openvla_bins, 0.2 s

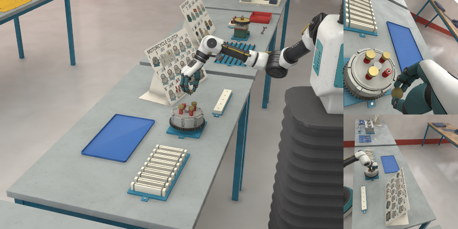R 87 -111 2144, 0 89 45, -85 24 -47, 17, tips 15 31 124, 24 63 125, 6 63 125, -10 43 56, -22 42 51. Base. Camera 1054, 1 -88 -47

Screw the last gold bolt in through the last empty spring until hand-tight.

116 136 106 130 87 108 5 128 128 128 128 128 128 128 128 128 128 128 128 128 128 128 128 128 128
